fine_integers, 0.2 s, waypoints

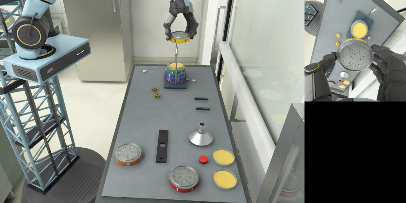R 576 457 315, 0 -2 -100, 67 75 -1, 99, tips 0 -63 176, 30 52 178, 0 60 178, -30 52 178. Base. Camera 1009 -757 787, -36 74 -57, 90 43 -1
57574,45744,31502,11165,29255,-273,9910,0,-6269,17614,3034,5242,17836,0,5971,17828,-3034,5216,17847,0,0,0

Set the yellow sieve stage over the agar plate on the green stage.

55408,50251,31502,11826,29067,-187,8508,0,-5007,17624,3034,4507,17812,0,4994,17826,-3034,4611,17826,-16,1,3
